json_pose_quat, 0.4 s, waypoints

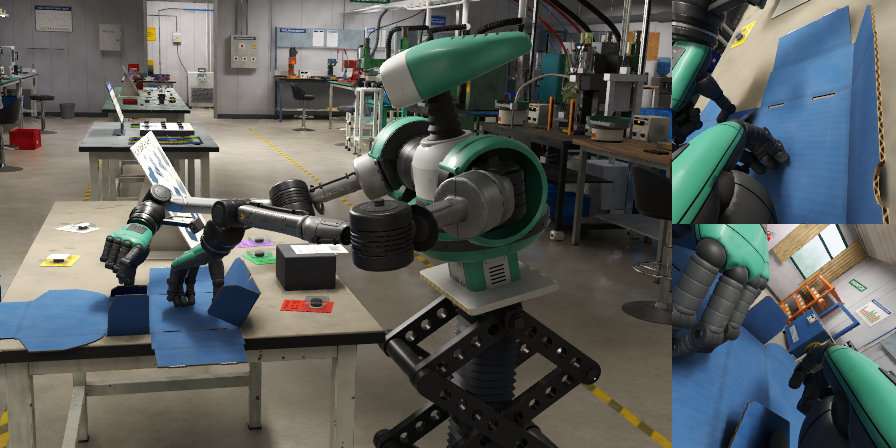R 709 -53 39, 33 32 -89, 18 90 40, 28, tips 15 17 107, 16 78 107, 6 44 74, -10 40 66, -21 39 60. L 564 0 17, 1 0 -100, -57 82 -1, 63, tips 14 -6 123, 21 -83 125, 4 -84 125, -13 -86 122, -27 -88 109. Base. Camera 705 1524 494, -25 -95 -20, -97 25 3
{"right": {"position": [0.709, -0.053, 0.039], "rotation": [0.147, 0.122, 0.964, 0.186], "gripper": 0.028, "thumb": [0.015, 0.017, 0.107], "index": [0.016, 0.078, 0.107], "middle": [0.006, 0.044, 0.074], "ring": [-0.010, 0.040, 0.066], "little": [-0.021, 0.039, 0.060]}, "left": {"position": [0.564, 0.000, 0.017], "rotation": [0.006, -0.297, 0.955, -0.004], "gripper": 0.063, "thumb": [0.014, -0.006, 0.123], "index": [0.021, -0.083, 0.125], "middle": [0.004, -0.084, 0.125], "ring": [-0.013, -0.086, 0.122], "little": [-0.027, -0.088, 0.109]}, "base": [0.000, 0.000, 0.000]}

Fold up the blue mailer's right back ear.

{"right": {"position": [0.711, -0.043, 0.019], "rotation": [0.151, 0.122, 0.967, 0.164], "gripper": 0.029, "thumb": [0.016, 0.017, 0.106], "index": [0.016, 0.077, 0.107]}, "left": {"position": [0.563, 0.002, -0.005], "rotation": [0.001, -0.297, 0.955, 0.001], "gripper": 0.060, "thumb": [0.015, -0.009, 0.124], "index": [0.021, -0.085, 0.125], "middle": [0.004, -0.085, 0.126], "little": [-0.027, -0.089, 0.109]}}
